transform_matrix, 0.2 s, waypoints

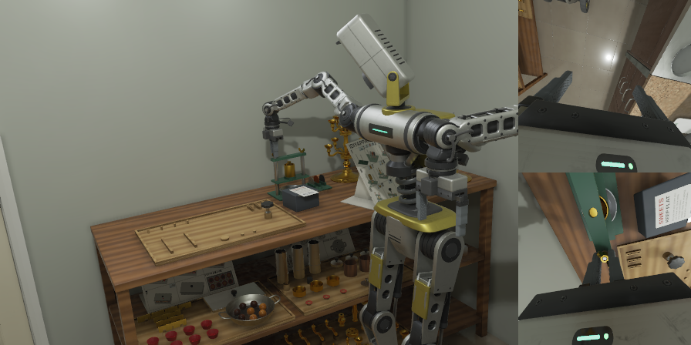R 135 -733 206, 0 0 -100, 2 100 0, 14. L 286 443 299, 0 0 -100, 0 100 0, 110. Base. Camera 1091 1279 774, -38 -88 -28, -90 42 -9
right matrix: -1.000 0.016 0.000 0.135 0.016 1.000 -0.002 -0.733 0.000 -0.002 -1.000 0.206; gripper: 0.014
left matrix: -1.000 0.001 0.001 0.286 0.001 1.000 0.001 0.443 -0.001 0.001 -1.000 0.299; gripper: 0.110
base: 0.000 0.000 0.000

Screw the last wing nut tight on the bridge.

right matrix: -0.994 0.111 0.000 0.136 0.111 0.994 -0.002 -0.734 0.000 -0.002 -1.000 0.206; gripper: 0.043
left matrix: -1.000 0.001 0.000 0.286 0.001 1.000 0.001 0.443 0.000 0.001 -1.000 0.299
